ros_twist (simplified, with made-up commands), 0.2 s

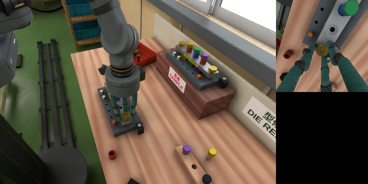R 450 -200 82, 0 -1 -100, 35 94 -1, 38. Base. Camera 336 -571 580, 28 65 -70, 92 -39 1

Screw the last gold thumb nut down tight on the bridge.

twist: {linear: {x: 0.000, y: 0.000, z: 0.000}, angular: {x: 0.00, y: -0.01, z: 2.08}}
gripper: {position: 0.038}
cmd_vel: {linear: {x: 0.000, y: 0.000}, angular: {z: 0.00}}
